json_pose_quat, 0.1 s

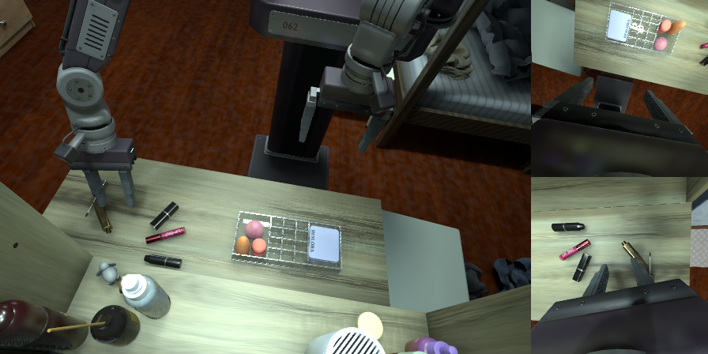R 540 -428 56, 32 5 -94, 20 -98 1, 48. L 407 6 220, 0 0 -100, 0 -100 0, 110. Camera 808 -117 652, -55 1 -83, -14 99 10
{"right": {"position": [0.540, -0.428, 0.056], "rotation": [0.011, -0.981, -0.099, -0.167], "gripper": 0.048}, "left": {"position": [0.407, 0.006, 0.220], "rotation": [0.000, -1.000, 0.000, 0.001], "gripper": 0.110}}

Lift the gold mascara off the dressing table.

{"right": {"position": [0.563, -0.444, 0.058], "rotation": [0.011, -0.965, -0.166, -0.201]}}
